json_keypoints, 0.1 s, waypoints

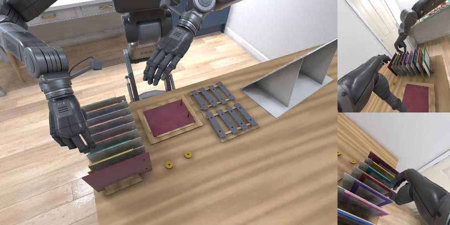R 580 -304 124, 14 2 -99, 98 11 14, 11, tips 15 34 124, 24 60 126, 6 60 125, -10 40 66, -22 39 60. L 457 -61 204, 17 -30 -94, -62 71 -34, 96, tips 14 27 114, 21 -121 114, 4 -122 116, -13 -123 112, -29 -118 91. Base. Camera 870 -165 556, -59 18 -79, 30 96 0
{"right": {"points": [563.9, -306.1, 243.2, 565.1, -305.9, 122.2, 595.4, -302.5, 126.5], "thumb": [14.6, 33.8, 124.1], "index": [24.2, 59.6, 125.6], "middle": [6.4, 59.8, 125.4], "ring": [-9.7, 40.0, 65.8], "little": [-21.7, 39.0, 59.9]}, "left": {"points": [437.1, -24.7, 316.2, 421.1, -20.0, 183.9, 493.0, -102.2, 223.3], "thumb": [13.8, 27.2, 113.9], "index": [20.9, -121.1, 114.1], "middle": [3.9, -122.0, 115.6], "ring": [-12.6, -122.6, 111.9], "little": [-28.5, -118.3, 90.9]}, "base": [0.0, 0.0, 0.000]}

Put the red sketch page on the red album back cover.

{"right": {"points": [565.0, -306.1, 234.3, 565.3, -306.0, 113.3, 596.1, -302.9, 117.4], "thumb": [14.6, 33.6, 124.1], "index": [24.2, 59.7, 125.6], "middle": [6.4, 60.0, 125.5], "ring": [-9.7, 40.1, 66.3], "little": [-21.4, 39.0, 59.5]}, "left": {"points": [437.5, -25.6, 315.3, 421.8, -20.8, 183.0, 493.9, -102.8, 222.4], "thumb": [14.8, 28.3, 113.4], "index": [20.9, -121.3, 114.0], "middle": [3.9, -121.4, 115.6], "ring": [-12.6, -122.6, 112.0], "little": [-28.8, -119.3, 90.0]}, "base": [0.2, 0.1, 0.001]}
